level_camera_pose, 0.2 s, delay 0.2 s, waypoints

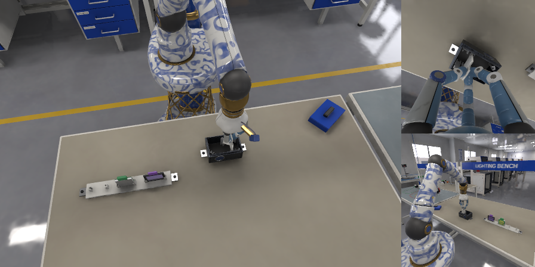R 69 708 411, 2 100 2, -99 2 -15, 0, tips 0 -11 146, 6 4 146, -5 4 146. Base. Camera 1663, -3 86 51, 100 4 0
R517677353502600502401502485000t500500500i500500500m500500500 B500500500

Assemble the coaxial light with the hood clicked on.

R517684353502600502401502485010t500517490i481488485m520488485
